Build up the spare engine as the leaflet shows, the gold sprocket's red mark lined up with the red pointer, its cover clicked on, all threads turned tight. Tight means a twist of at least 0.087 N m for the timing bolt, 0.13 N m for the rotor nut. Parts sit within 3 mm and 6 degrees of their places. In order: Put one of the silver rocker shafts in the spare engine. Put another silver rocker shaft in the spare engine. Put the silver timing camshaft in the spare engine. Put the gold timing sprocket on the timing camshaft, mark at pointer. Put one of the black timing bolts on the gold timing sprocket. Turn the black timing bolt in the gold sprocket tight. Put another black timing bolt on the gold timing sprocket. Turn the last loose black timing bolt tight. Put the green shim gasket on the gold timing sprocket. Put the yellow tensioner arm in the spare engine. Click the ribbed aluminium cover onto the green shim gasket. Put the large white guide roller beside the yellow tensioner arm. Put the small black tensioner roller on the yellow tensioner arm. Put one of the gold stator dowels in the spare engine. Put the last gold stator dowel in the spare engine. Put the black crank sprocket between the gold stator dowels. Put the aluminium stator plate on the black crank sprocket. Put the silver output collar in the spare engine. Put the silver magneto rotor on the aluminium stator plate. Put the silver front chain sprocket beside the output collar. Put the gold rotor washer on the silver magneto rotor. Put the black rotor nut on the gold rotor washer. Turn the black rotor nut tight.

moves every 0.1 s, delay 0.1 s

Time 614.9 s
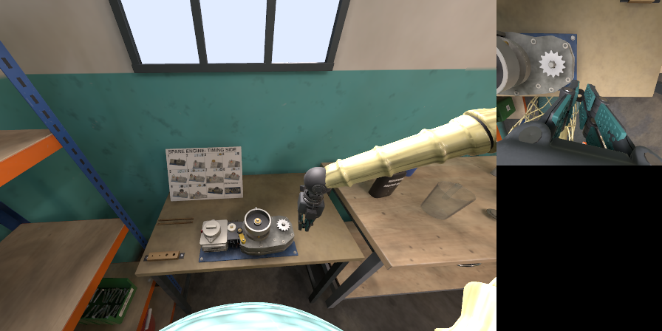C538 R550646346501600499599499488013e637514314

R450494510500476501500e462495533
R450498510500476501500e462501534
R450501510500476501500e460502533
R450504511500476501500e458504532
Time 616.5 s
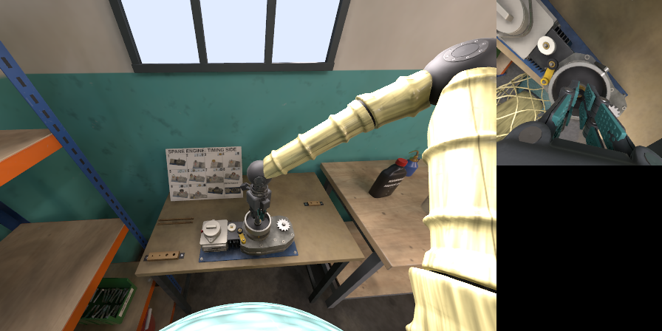C538 R510650353501600499583500556013e602517340

R499505500
R499504500
R500500500
hold
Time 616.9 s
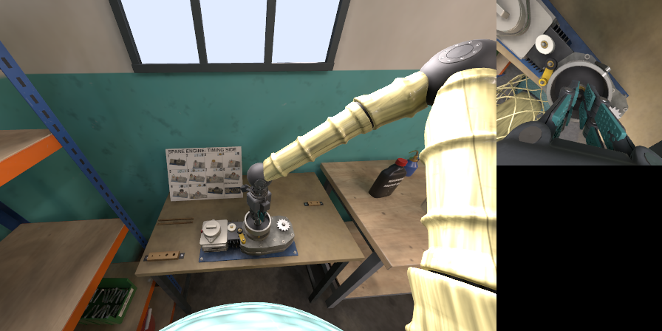C538 R510651354501600500583499556013e602517341

hold
hold
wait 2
R499500500500522501500
R499500500499544501500e493490497
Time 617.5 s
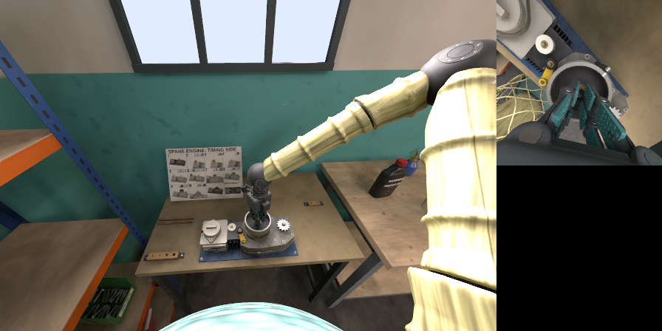C538 R510651353500600500589500545013e601516340

R499500499499552501500e490488497
R499500499500552500500e487486496
R499500499500553500500
R499500499500553500500e483484496
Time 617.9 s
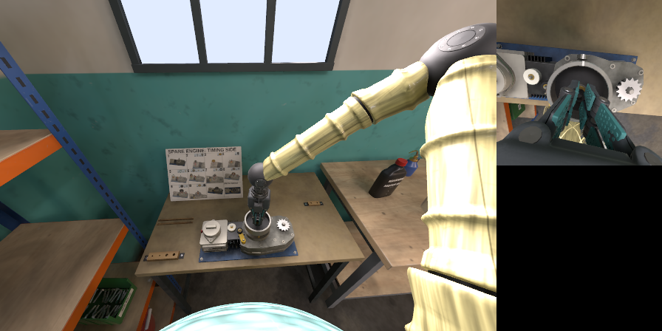C538 R510651353499600500595500468013e596510338

R499500499499553500500
R499500499499554500500e479482494
R499500499500554499500
R499500499499555499500e472480493
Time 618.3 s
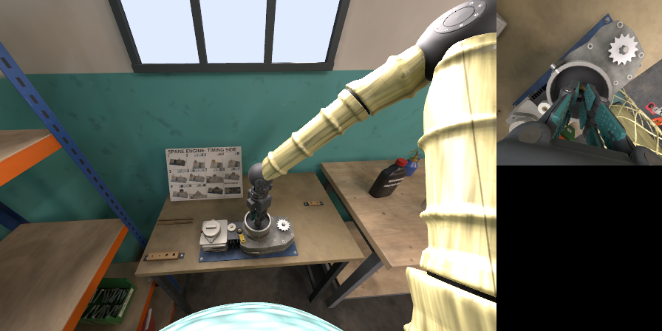C538 R510651353499600500542500409013e586501336

R499500499499556500500
R499500499499557500500e466478490
R499500499499557499500e463479489
R499500499500557499500
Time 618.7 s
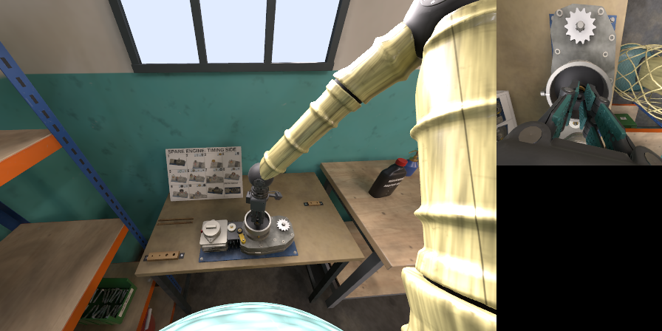C538 R510651353499600500460499408013e572492332

R498500499500558500500e456480486
R498500499499558500500
R498500499499558500500
R498500499499557499500
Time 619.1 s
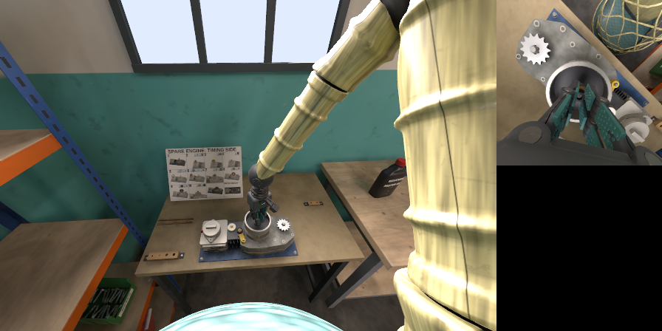C538 R510651353499600500404499473013e553485325

R498500499500557499500
R498500499500558500500e464493488
R498500499500551500500
R498500499500528500500
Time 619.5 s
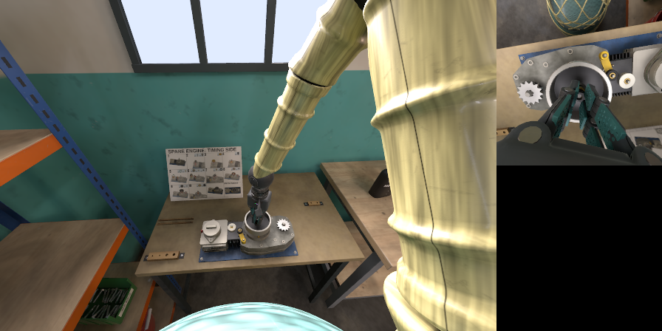C538 R510651353500600500415500552013e538481320

R498500499500509500500
hold
hold
R500500500500500500500
hold
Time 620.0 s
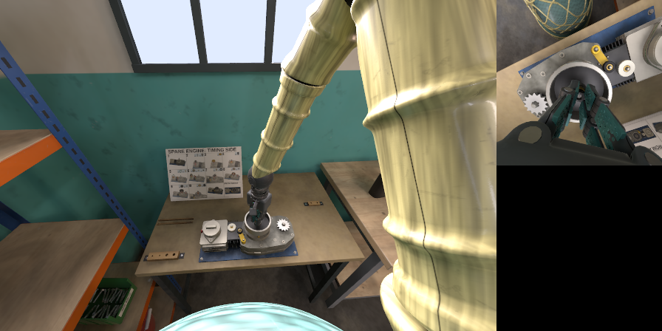C538 R510651353500600500420500560013e536481319

hold
hold
R499500500500499500511
hold
hold
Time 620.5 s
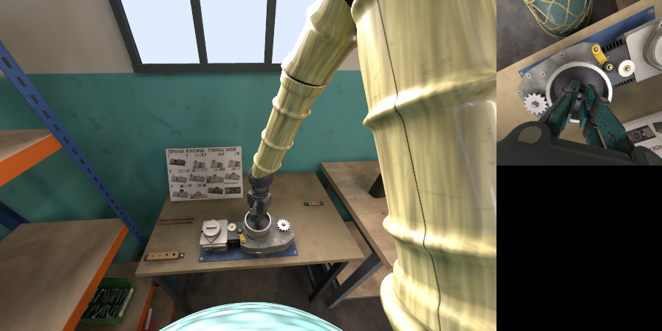C538 R510651353500600500420500559013e536481319

hold
hold
hold
hold
hold
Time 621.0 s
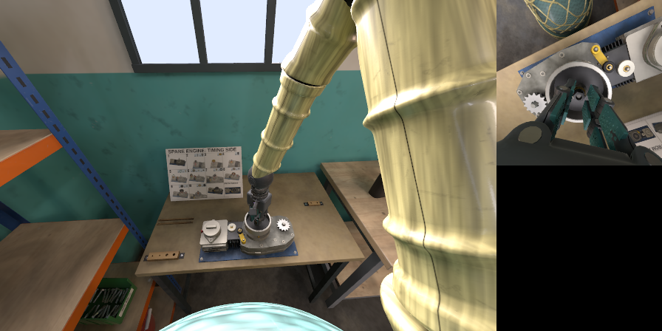C538 R510651354500600500419500559024e536481319

R500500499500496500500
R500499499500477500500
R499499499500457500500
R500500500500447500500e534507513
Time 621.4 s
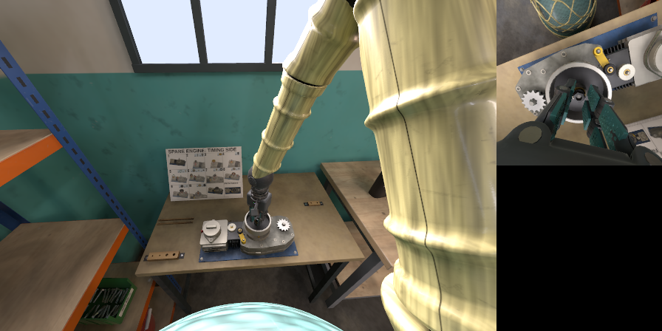C538 R510651353500600500408500539024e542482321

R500500500500444500500
R500500500500444500500
R500500500500445500500
R500500500500445500500e544517515
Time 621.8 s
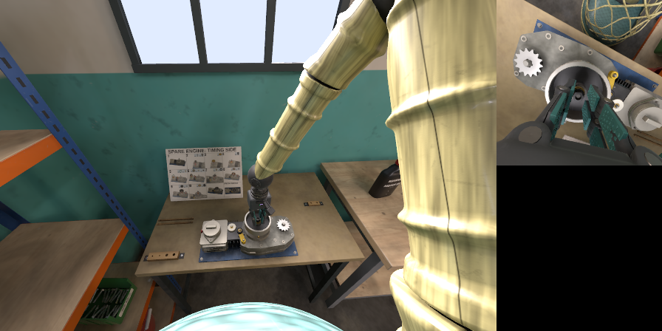C538 R510651353500600500410500457024e558486327

R500500500500445500500
R500500500501445500500e543521513
R500500500501445500500
R499500499500445500500
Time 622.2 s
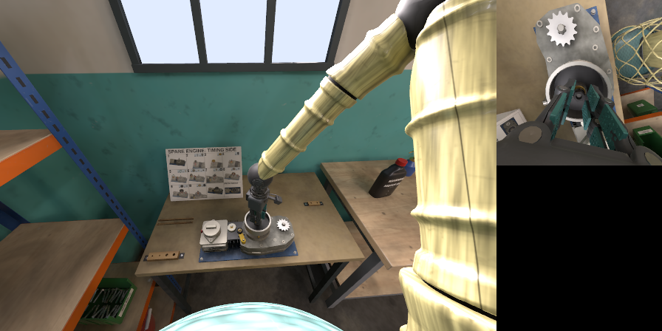C538 R510651353500600500471500404024e577495333

R499499500500445500500
R500500500500445500500e531522510
R500500500500446500500
R500501500500447500500e524520507
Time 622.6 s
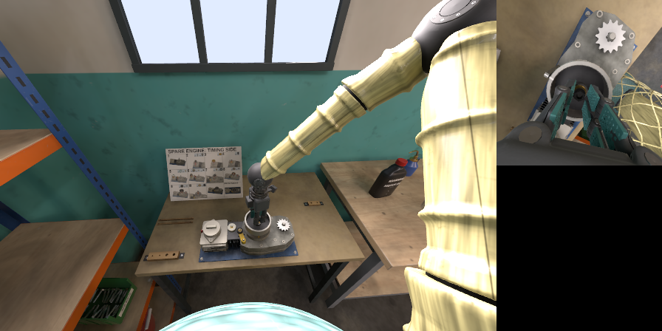C538 R510651353500600500551500414024e589505337

R500500500500447500500
R500500499500447500500e520518505
R500500499500448501500
R499500500500448501500e516516504
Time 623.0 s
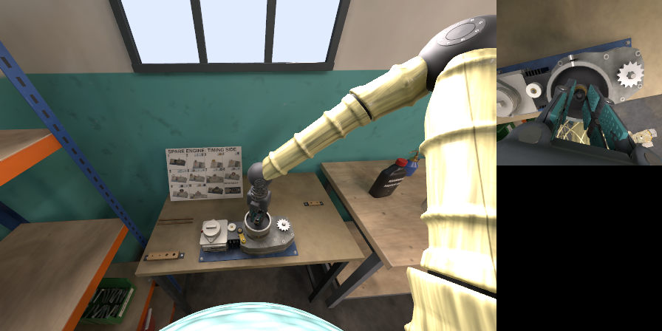C538 R510651353500600499597500477024e598512339

R500500500501447500476
R499500500501461500500e509512503
R499500500500482500500
hold
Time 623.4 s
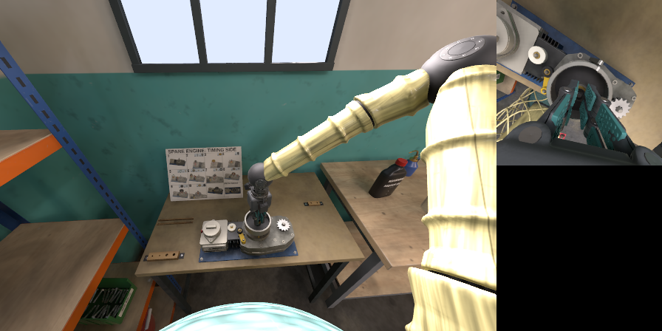C538 R510651353500600500592500540013e602517341

hold
R499500500500514500500
R499500499500536500500
R499500499500549500500e487486497
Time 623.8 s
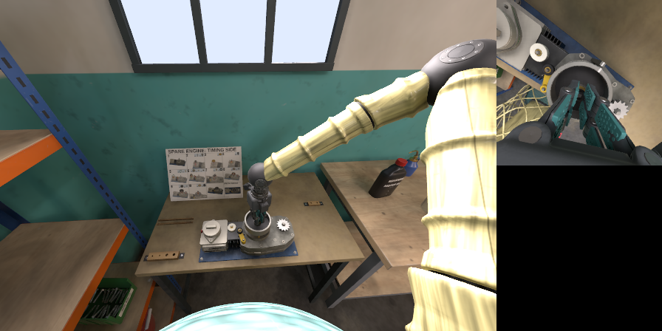C538 R510651353500600500596500526013e600515340

R499500499500552500500
R499500500499554500500e485485496
R499500499499554500500
R499500499500553500500e481483495
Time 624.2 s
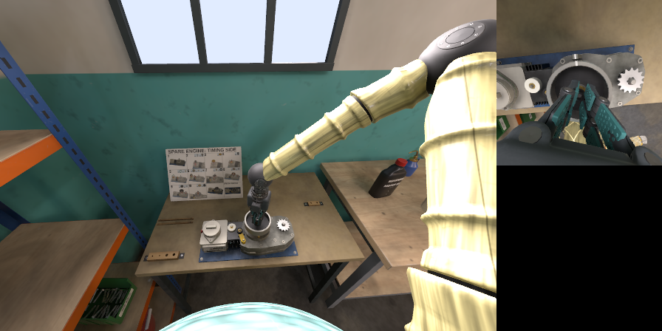C538 R510651353500600499587500450013e593508338

R499500499500552500500
R499500499499553500500e477482494
R499500499499554500500e473481493
R499500499499555500500e470480491
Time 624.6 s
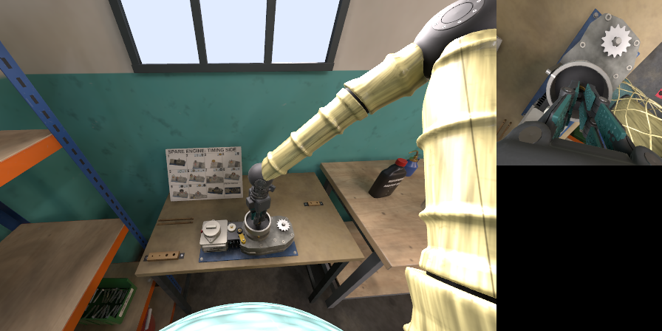C538 R510652353499600500525500403013e583500335

R499500499499556499500e466479490
R499500499499556499500
R498500499500555500500e460480488
R498500499500555500500
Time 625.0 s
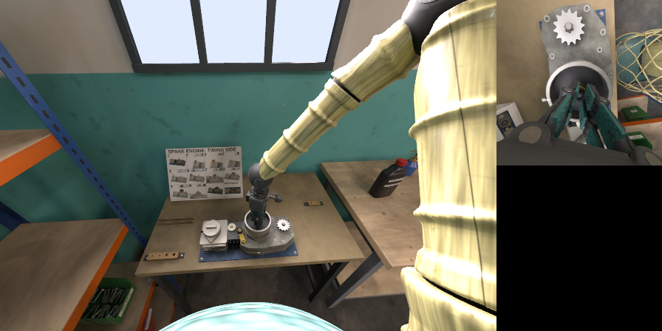C538 R510651353499600500444499417013e568490330

R498500499499556500500
R498500499499556500500
R498500499499555499500e459488487
R498500499499555499500
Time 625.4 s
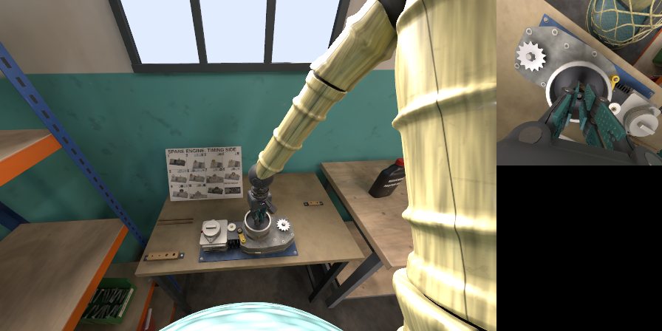C538 R510651353499600500401499486013e550484324

R498500499500555500500
R498500499500549500500e471495490
R498500499500528500500
R498500499500509500500
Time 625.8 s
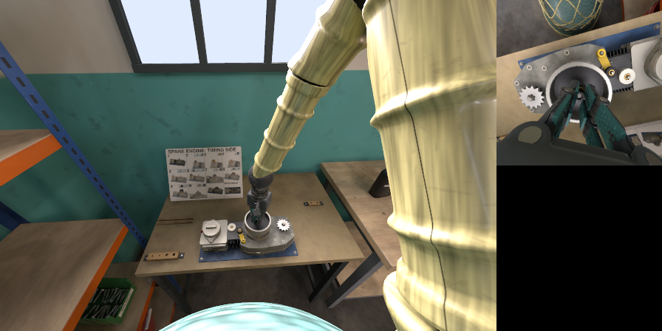C538 R510651354500600500418500557013e539481320

hold
hold
R499500500500500500500
hold
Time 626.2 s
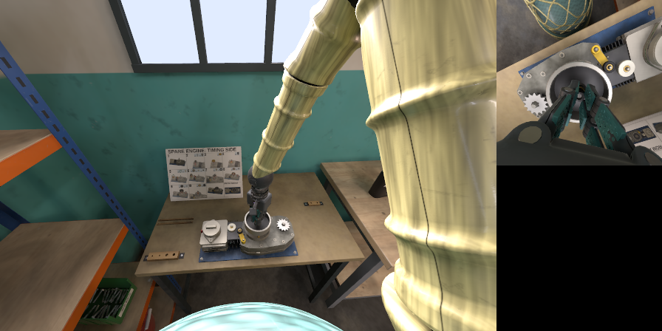C538 R510651353500600500420500560013e538481320

hold
hold
R500500500500500500500
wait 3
R500500500500500500511
hold
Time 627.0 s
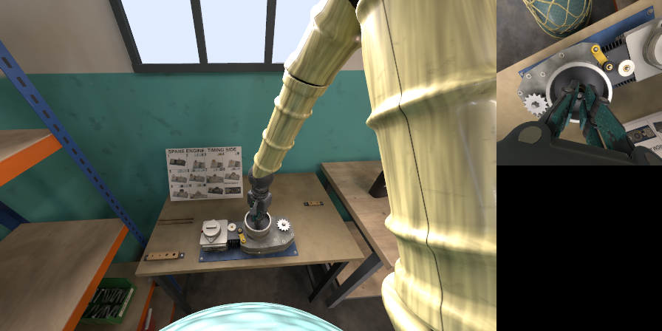C538 R510651353500600500420500560013e538481320

hold
hold
R499500500500498500500
R499500499500480500500
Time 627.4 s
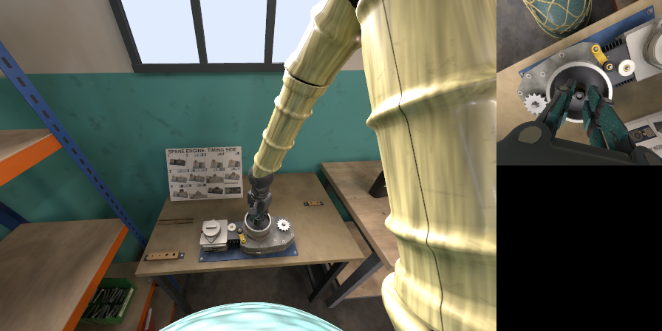C538 R511651354500600500420500560024e538481320

R499500499500458500500
R500500499500447500500e533507512
R500500500500445500500
R500500500500445500500
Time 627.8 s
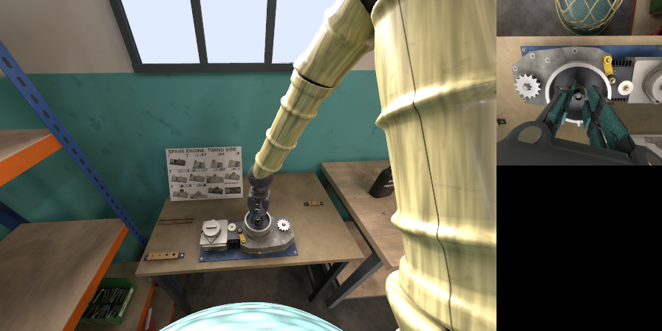C538 R510651353500600500400500502024e551484325

R499500500500445500500e542514514
R499500500501445500500
R501500500501445500500e544519514
R500500500500445500500
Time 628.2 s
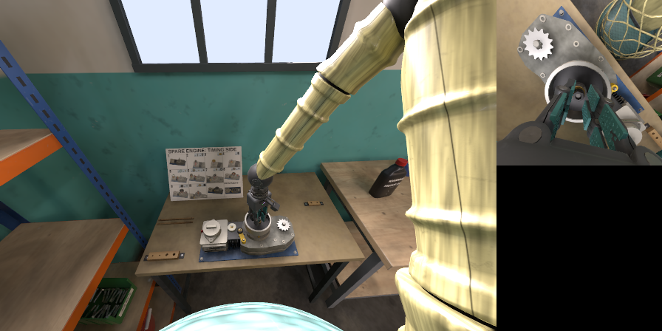C538 R510651353500600500432500427024e569491331

R500500500500445500500
R500500500500444500500
R499500499500445500500e533523510
R500500499500446500500
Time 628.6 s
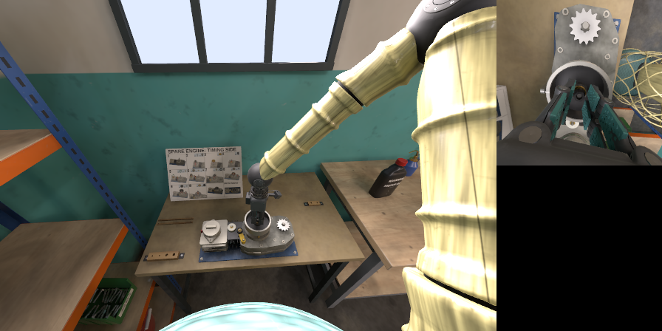C538 R510651353500600500509500400024e585501336

R501500500500447500500e526520507
R500500500500447501500
R499500500500447501500e520518506
R499500500501447500500e518517505
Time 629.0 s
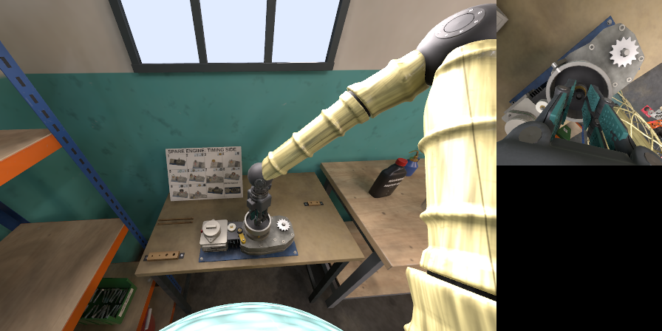C538 R510651353500600499578500437024e595509338

R500501500501447500500
R500500499500447500500e515515504
R500499499500448500500
R499500500500457500476e510512503
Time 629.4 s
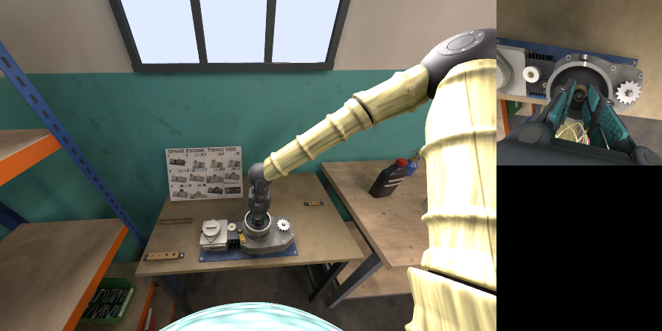C538 R510651353500600499599500512024e601516340

R499501500500478500500
R500500500500494500500
hold
hold
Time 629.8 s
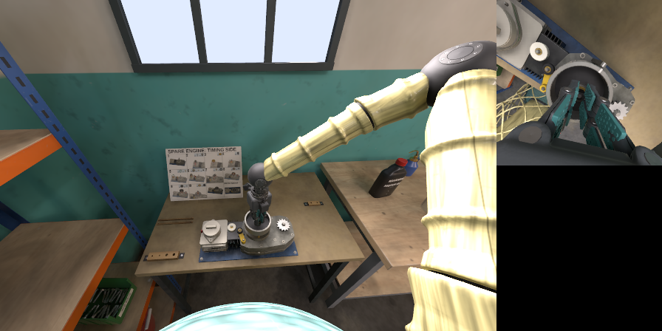C538 R510652353500600499591500541013e602518341

hold
R499499499500510500500e487485497
R499499499500531500500e475472493
R499499499500547500500
